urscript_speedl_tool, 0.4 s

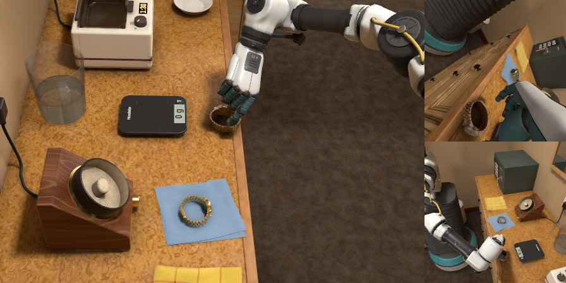R 93 854 897, -43 90 6, 9 11 -99, 53, tips 15 1 125, 15 93 125, 6 44 74, -10 40 66, -21 39 60. Camera 917, 5 74 67, 100 -7 0

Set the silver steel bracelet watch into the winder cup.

speedl(in_tool([0.016, 0.005, 0.047, 0.02, 0.03, 0.03]), a=5)
rq_move(115)
set_thumb([0.000, 0.000, 0.000])
set_index([0.000, 0.000, 0.000])
set_middle([0.000, 0.000, 0.000])
set_ring([0.000, 0.000, 0.000])
set_little([0.000, 0.000, 0.000])
